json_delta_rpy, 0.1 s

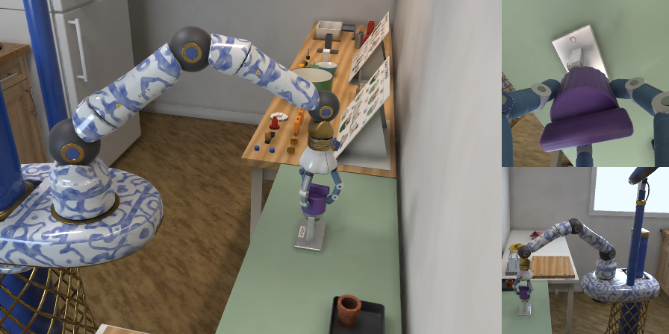R 607 145 121, 0 0 -100, 54 -84 0, 55, tips 0 -36 146, 30 18 146, -32 17 146. Camera 580 -925 808, -11 86 -49, 99 14 2

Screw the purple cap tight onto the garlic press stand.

{"arm": {"rotation": {"roll": 0.1, "pitch": 0.4, "yaw": -11.4}, "grip": 0.29}}
